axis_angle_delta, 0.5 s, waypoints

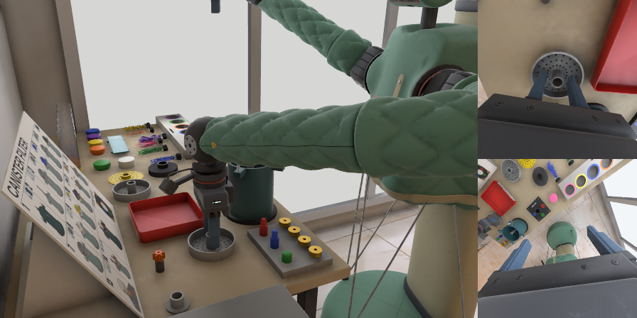R 608 -122 459, 0 0 -100, -9 -100 0, 110. L 656 343 30, 0 -1 -100, 18 -98 1, 39. Base. Camera 674 1056 481, -10 -92 -37, -99 11 -1

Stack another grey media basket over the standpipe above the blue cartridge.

right position: 0.1 0.0 0.0
left position: 0.0 0.0 1.2; gripper: 1.7
base: 0.0 0.0 0.0
